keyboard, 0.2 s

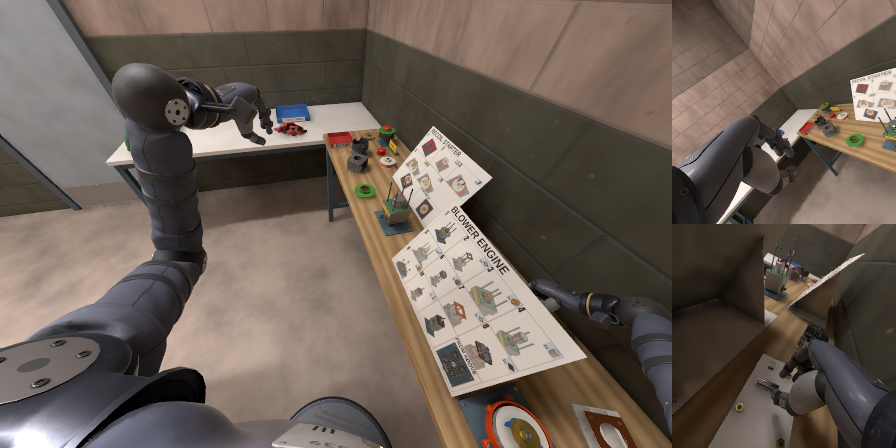R 552 652 289, -31 95 2, -29 -12 95, 10, tips 15 29 124, 15 64 125, 6 43 74, -10 40 66, -21 39 60. L -154 210 472, 14 87 48, -24 50 -83, 17, tips 15 -27 123, 23 -54 125, 5 -66 125, -10 -41 61, -22 -40 55. Base. Camera 1555, 0 72 69, 100 0 0

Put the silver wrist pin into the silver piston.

R> a3 f16 w4 e1 x1
